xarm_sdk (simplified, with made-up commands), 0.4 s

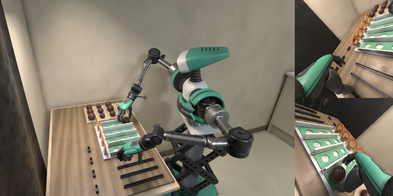R 478 -73 924, 7 6 -100, 75 66 9, 68, tips 15 5 124, 24 87 125, 7 88 126, -10 40 62, -21 40 56. L 465 378 978, 9 -3 -100, -94 34 -10, 71, tips 14 -4 125, 24 -90 126, 7 -89 125, -10 -40 66, -21 -39 59. Base. Camera 501 1096 1681, -13 -88 -45, -99 12 4
right.set_servo_cartesian([477.9, -72.6, 924.3, 174.9, 0.1, 131.3])
right.set_gripper_position(600)
right.move_thumb(15.1, 4.7, 124.5)
right.move_index(23.9, 87.2, 125.5)
right.move_middle(6.7, 87.7, 125.7)
right.move_ring(-10.0, 40.2, 61.7)
right.move_little(-21.4, 39.6, 56.3)
left.set_servo_cartesian([464.9, 378.5, 977.8, -174.3, 0.1, -109.7])
left.set_gripper_position(627)
left.move_thumb(14.5, -3.7, 124.7)
left.move_index(24.1, -89.6, 125.7)
left.move_middle(6.7, -89.5, 125.1)
left.move_ring(-9.6, -39.9, 65.7)
left.move_little(-21.4, -39.0, 59.3)
base.move(0.0, 0.0, 0.0)

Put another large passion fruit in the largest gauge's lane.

right.set_servo_cartesian([516.3, -140.7, 961.2, 173.0, -0.1, 133.9])
right.set_gripper_position(620)
right.move_thumb(15.1, 4.1, 124.5)
right.move_index(23.9, 88.8, 125.4)
right.move_middle(6.7, 89.4, 125.7)
right.move_ring(-10.0, 40.2, 64.5)
right.move_little(-21.4, 39.6, 59.2)
left.set_servo_cartesian([464.6, 378.5, 978.0, -174.3, 0.2, -109.7])
left.move_thumb(14.7, -3.4, 124.5)
left.move_index(24.0, -89.7, 125.7)
left.move_middle(6.6, -89.5, 125.1)
left.move_ring(-9.7, -40.1, 65.0)
left.move_little(-20.8, -39.1, 58.4)
base.move(-0.1, -0.1, 0.0)
